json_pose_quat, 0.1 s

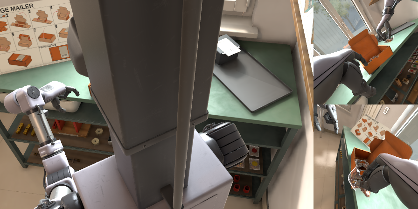R 561 -211 914, 6 15 -99, 97 24 9, 3, tips 15 34 125, 21 52 126, 5 53 125, -11 47 121, -28 48 110. L 625 56 923, 10 -36 -93, -43 82 -37, 45, tips 15 -5 125, 24 -87 126, 5 -43 74, -11 -40 66, -27 -37 60. Base. Camera -282 128 1866, 58 -30 -76, -47 -88 -2
{"right": {"position": [0.561, -0.211, 0.914], "rotation": [0.022, -0.612, -0.787, -0.076], "gripper": 0.003, "thumb": [0.015, 0.034, 0.125], "index": [0.021, 0.052, 0.126], "middle": [0.005, 0.053, 0.125], "ring": [-0.011, 0.047, 0.121], "little": [-0.028, 0.048, 0.110]}, "left": {"position": [0.625, 0.056, 0.923], "rotation": [0.007, -0.229, 0.955, -0.190], "gripper": 0.045, "thumb": [0.015, -0.005, 0.125], "index": [0.024, -0.087, 0.126], "middle": [0.005, -0.043, 0.074], "ring": [-0.011, -0.040, 0.066], "little": [-0.027, -0.037, 0.060]}, "base": [0.000, 0.000, 0.000]}

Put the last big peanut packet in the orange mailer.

{"right": {"position": [0.582, -0.197, 0.913], "rotation": [-0.005, -0.555, -0.830, -0.053], "gripper": 0.000, "thumb": [0.015, 0.037, 0.124], "index": [0.021, 0.052, 0.125], "little": [-0.029, 0.049, 0.110]}, "left": {"rotation": [0.008, -0.228, 0.955, -0.190], "index": [0.025, -0.087, 0.126], "middle": [0.005, -0.043, 0.073], "little": [-0.027, -0.037, 0.059]}}
